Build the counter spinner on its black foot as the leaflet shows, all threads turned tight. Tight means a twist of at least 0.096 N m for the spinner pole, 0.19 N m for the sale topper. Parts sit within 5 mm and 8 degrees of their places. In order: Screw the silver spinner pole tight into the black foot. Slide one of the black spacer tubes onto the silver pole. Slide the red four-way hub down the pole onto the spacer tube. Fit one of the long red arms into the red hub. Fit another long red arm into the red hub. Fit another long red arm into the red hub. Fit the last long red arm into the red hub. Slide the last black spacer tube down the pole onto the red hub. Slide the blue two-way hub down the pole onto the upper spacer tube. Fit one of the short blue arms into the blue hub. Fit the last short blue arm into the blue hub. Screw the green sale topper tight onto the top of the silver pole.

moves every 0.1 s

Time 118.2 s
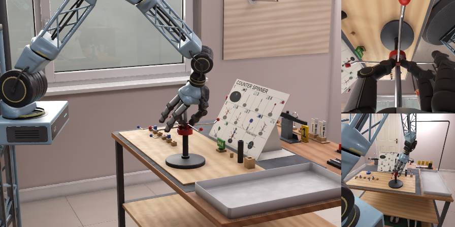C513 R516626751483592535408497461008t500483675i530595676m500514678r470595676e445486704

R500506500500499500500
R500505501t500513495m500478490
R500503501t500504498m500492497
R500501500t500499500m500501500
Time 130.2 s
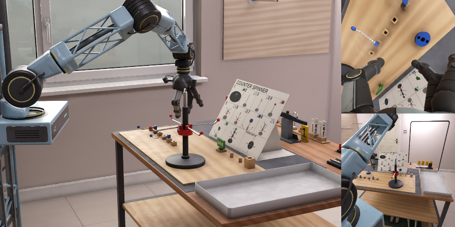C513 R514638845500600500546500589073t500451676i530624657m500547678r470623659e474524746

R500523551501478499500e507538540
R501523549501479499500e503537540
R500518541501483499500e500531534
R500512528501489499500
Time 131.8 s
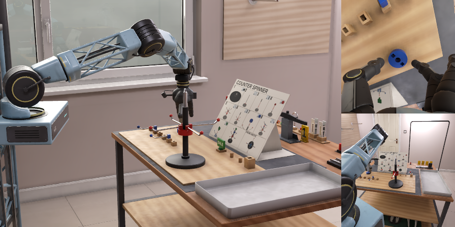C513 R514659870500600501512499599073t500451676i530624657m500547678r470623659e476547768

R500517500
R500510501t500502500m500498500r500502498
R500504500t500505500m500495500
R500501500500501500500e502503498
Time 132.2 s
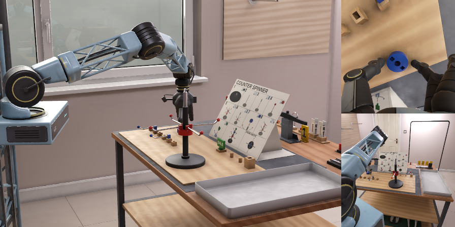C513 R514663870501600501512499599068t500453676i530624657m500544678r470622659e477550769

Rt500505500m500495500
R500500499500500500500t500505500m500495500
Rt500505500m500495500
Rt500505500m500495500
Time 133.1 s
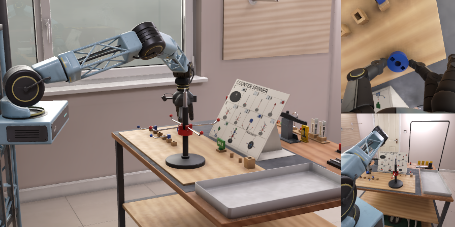C513 R514661870501600501512499599053t500460676i530623658m500536678r470621660e477549769

R500478500i500492506r500492507
R500480500t500511498i500492506m500485497r500491507
R500487499i500492506r500492506
R500495499i500492505
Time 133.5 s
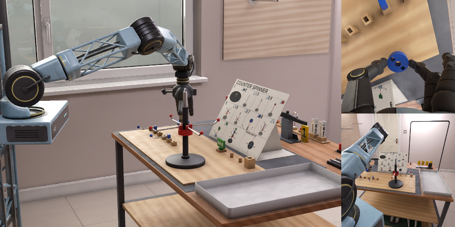C513 R514653870501600501512499599052t500461676i530613666m500536678r470611668e476545768

Ri500492505m500484496r500497502
R500499500i500492505
Ri500492505
R500498498i500492504r500499500
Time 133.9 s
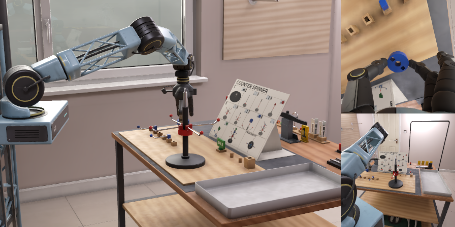C513 R514653870500600501512499599052t500461676i530604672m500536678r470608670e476545768

R500494492500504500500i500491504
R500487483500509500500r500498501
R500476470500515500500i500496502r500494503e501473472
R500467459500521500500
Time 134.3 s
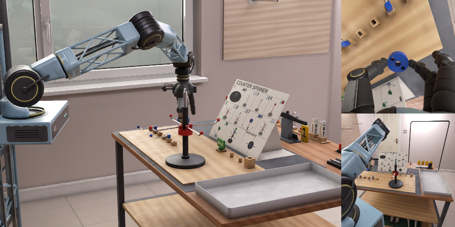C513 R514647863501600501525499597052t500461676i530595676m500536678r470605671e476537761

R501463452500524500500
R500463451500524501500r500495502
R500463452500525501500r500495502e488459460
R500463452500525501500r500495502
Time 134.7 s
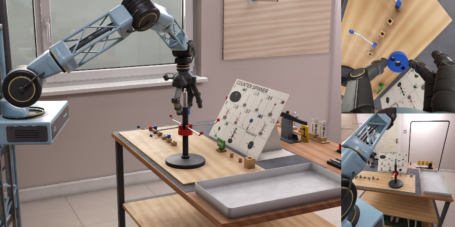C513 R514632842502600501558498582052t500461676i530594676m500536678r470598675e471518743

R500462452500525501500
R500462452499525501500
R500463451499524501500e476465467
R500463451500524501500
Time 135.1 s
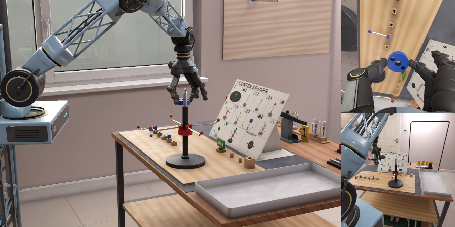C513 R514616821502600501583498555052t500461676i530594676m500536678r470596676e461501728

R501463451500525501500
R500462452499525501500
R500462453499525501500e468471476
R500463452500525501500
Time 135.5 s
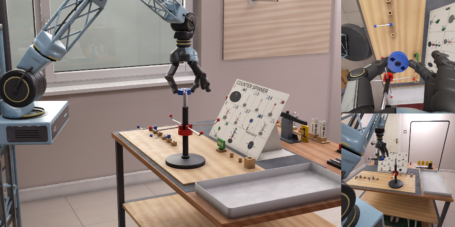C513 R514600800502600501598498521052t500461676i530594676m500536678r470596676e447486716

R501463451500524501500
R501463452499524501500
R500463453499522501500
R500468452500520501500e467482486
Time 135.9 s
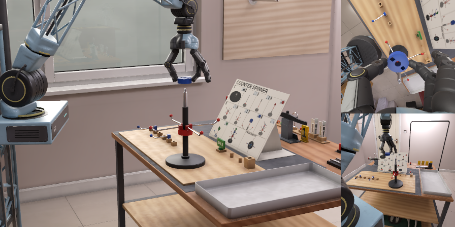C513 R514585779501600500599499485052t500461676i530594676m500536678r470596676e431475709

R500487450500518500500e474488486
R501507450499516500500e483493488
R501514461499512501500
R500510474500508500500
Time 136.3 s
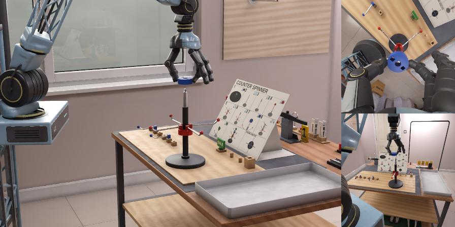C513 R514584759501600500593499462052t500461676i530594676m500536678r470596676e422471704

R499506487500504500500
hold
hold
hold
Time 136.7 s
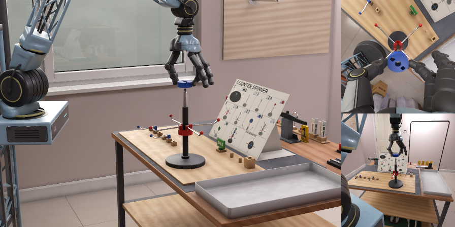C513 R514586756501600501591499459052t500461676i530594676m500536678r470596676e421471703

R500499500
hold
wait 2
R500504500
R500508500
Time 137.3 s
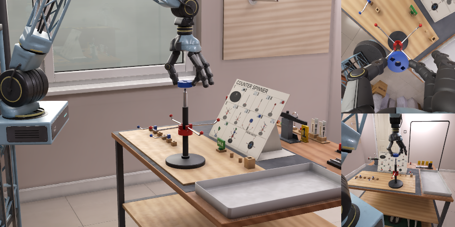C513 R514586756501600500591499459052t500461676i530594676m500536678r470596676e421471703

R500513500
R500517500
R500523500
R500527500
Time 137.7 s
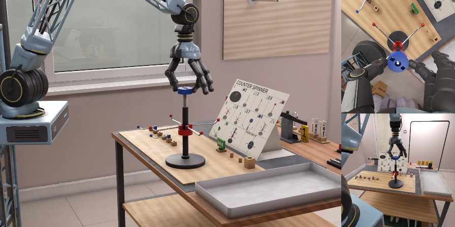C513 R514594756501600500591499459052t500461676i530594676m500536678r470596676e425473703

R500529500
R500527500e514508497
R500519500e510506497
R500511500t500508499m500488498e505503499
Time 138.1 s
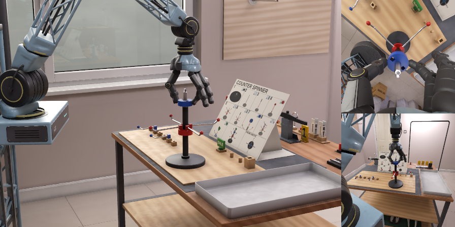C513 R514605756501600500591500459052t500461676i530594676m500536678r470596676e431476702

R499504500500501499500t500503499m500496499e501500500
Rt500499500m500501500
hold
Rt500499500
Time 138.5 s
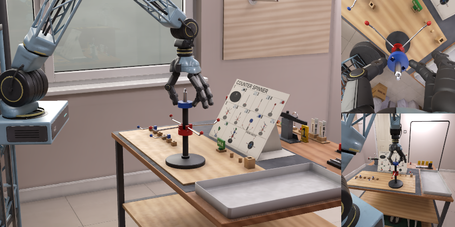C513 R514606756501600500591499458055t500459676i530594676m500538678r470596676e431476702

R500500500500499500500t500499500m500501500
Rt500497500m500503500
Rt500492500i500510495m500507500r500510495
Rt500490500i500517491m500509500r500519489
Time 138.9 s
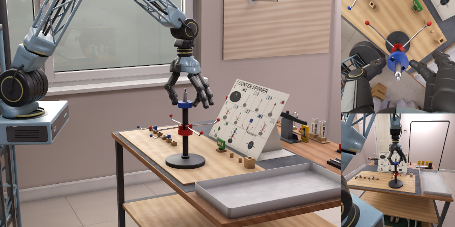C513 R514606756501600500591499459064t500455676i530599674m500542678r470601673e431476702

Rt500493500i500517491r500520488
Rt500497500i500516489r500517488
Ri500514490r500511491
R504499507i500511491r500508494
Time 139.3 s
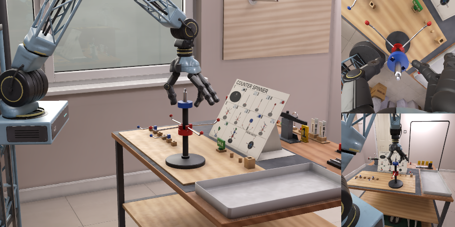C513 R514606757501600500591499459074t500451676i530621660m500548678r470621660e431476702

R508497518t500501500i500507494m500499500r500505496
R513498533500498501500t500505500m500495500
R516498544499494501500t500508500m500492500
R509504546499483500500t500511500m500489500
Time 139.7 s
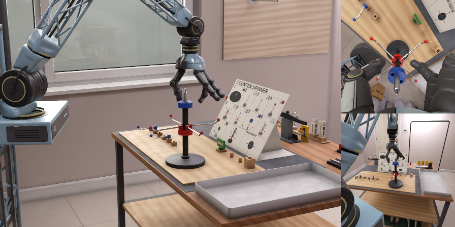C513 R520605772500600500594500465063t500455676i530621660m500542678r470622660e439480707

R497510541499471500500t500512500m500489500e522515509
R488514535499463500500t500512500m500488500e519515504
R484517533499459500500t500512500m500488500e517514504
R482518534499457499500t500502500m500498500e517514504
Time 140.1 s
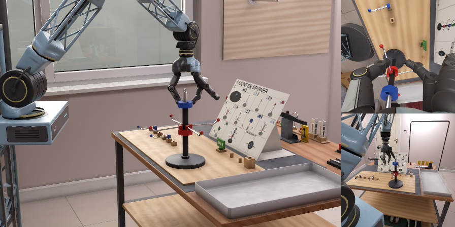C513 R515612787501600498598500522036t500469676i530621660m500528678r470622660e448487711

R482518533500457499500t500505499i500502498m500493498r500502498
R483518531500458500500t500502500i500503497m500498500r500503497
R482518532499458500500t500505500m500496500
R482518533499457499500t500501500m500500501e519518509
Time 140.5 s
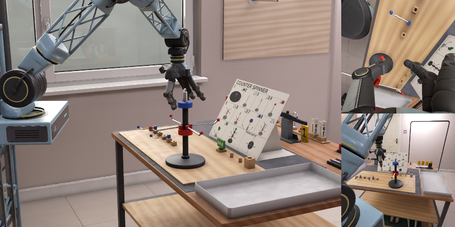C513 R507619802503600497564500576030t500472676i530620661m500525678r470621661e456494714

R482519532500457499500t500505499i500503497m500493498r500502498e520520508
R482524531500458499500t500502500i500504496m500498500r500504496e521523510
R482531532500458498500t500503499i500504496m500497499r500504497e522527513
R482539532500458498500t500499500i500505495m500502501r500505496e524531515
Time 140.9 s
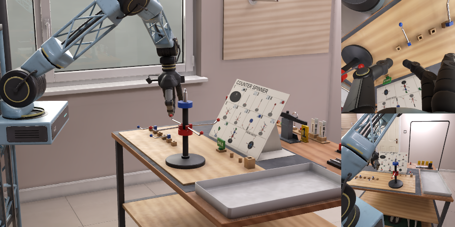C513 R500631816507600500505500600025t500474675i530619662m500522677r470622660e465504719

R483543531501459499500t500500501i500503497r500505496
R486538525501466499500t500500501r500502498
R490527517501477499500i500503497
R494513508501488499500i500507494
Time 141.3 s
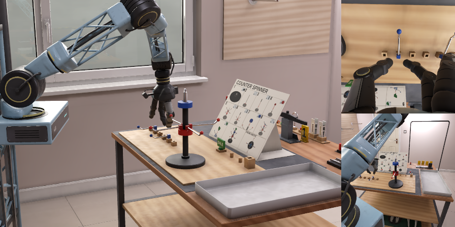C513 R494646826507600503462500592026t500474676i530617663m500524678r470625657e473516726

R499504502
R500500500500500500500i500508493
Ri500503497
R500500499
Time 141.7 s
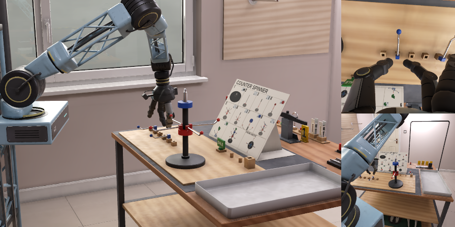C513 R494646826507600503460500592026t500474676i530625657m500524678r470625657e474517727

R501504499
R503511500
R504519502e509515503
R505524502
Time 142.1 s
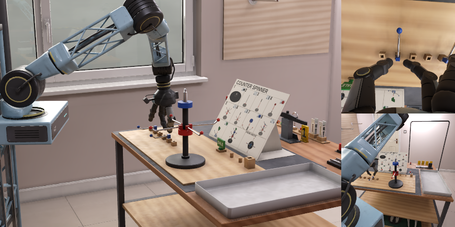C513 R496652826507600503461500592026t500474676i530625657m500524678r470625657e476521727

R504523501
R502518501t500502500m500499500
R500510500t500505500m500496500
R500503499500501500500t500505500m500495500
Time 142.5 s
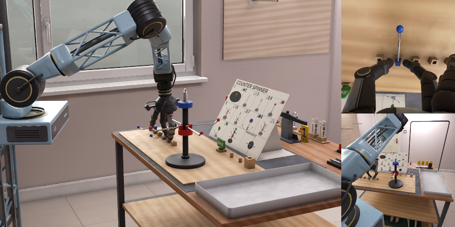C513 R497659827507600503461500592021t500477676i530625657m500522678r470625657e478525730

Rt500505500m500495500
R500499500500499500500t500505500m500495500
Rt500505500m500495500
Rt500505500m500495500
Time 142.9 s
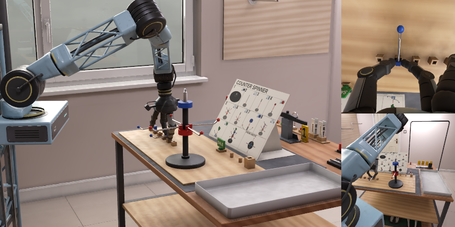C513 R497659827507600503460500592012t500482676i530625657m500517678r470625657e478525730

Rt500502499m500497499
Rt500509496i500496504m500487494r500496504
R500494500t500515493i500493506m500477489r500493506
R500486500t500518491i500493506m500472486r500493506
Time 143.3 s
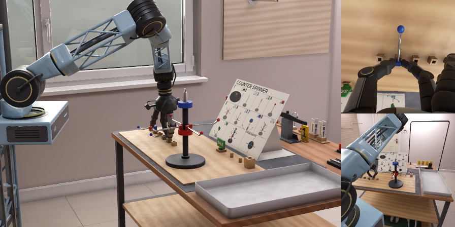C513 R497657827507600503460500592008t500483675i530620661m500515677r470620661e478525730

R500481500i500492506r500492506
R500482500t500518492i500492506r500492506
R500488500t500517493i500492506r500492506
Ri500492505r500492505
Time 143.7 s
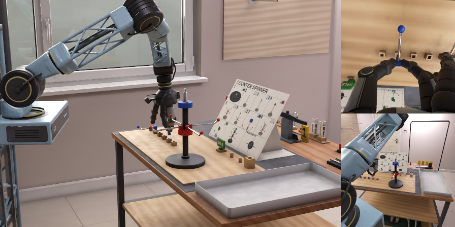C513 R497650827507600503460500592008t500484675i530611668m500515677r470611668e476521728

Ri500492505r500492505
Ri500492505r500493504
R500499499500501500500i500492504r500492504
R500494495500504500500e499497494
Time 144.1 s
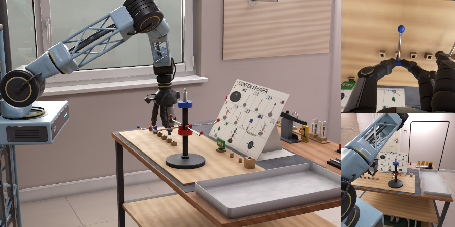C513 R497650826507600503462500592008t500484675i530601674m500515677r470601673e476520728

R502487490500509500500i500496502r500494503
R504475480500517501500i500495502r500494503
R505463472500524501500
R505456466500528500500e475463474
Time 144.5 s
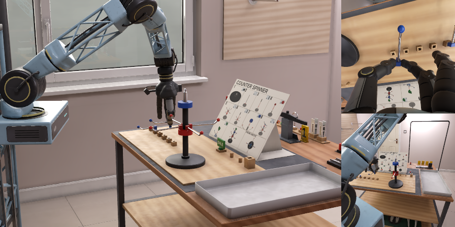C513 R498638817507600501489500599008t500484675i530595676m500515677r470595676e470511721

R505455464500530500500
R507456464500531501500
R507456465500531502500
R506455465499530501500e467469480
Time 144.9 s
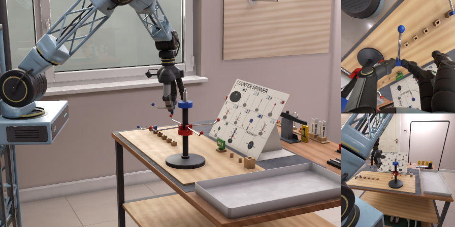C513 R501619801506600499535499594008t500484675i530595676m500515677r470595676e457495711

R506455464499530501500
R507455464500531501500
R508456464500530501500
R509461462500528501500
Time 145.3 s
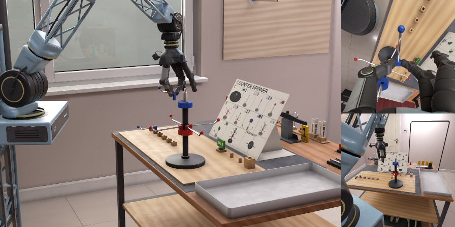C513 R503600785505600497572499569008t500484675i530595676m500515677r470595676e441482704

R510469459500526500500e470481487
R514482456501522499500e476487485
R517494454501517498500e482492485
R515501461501511498500
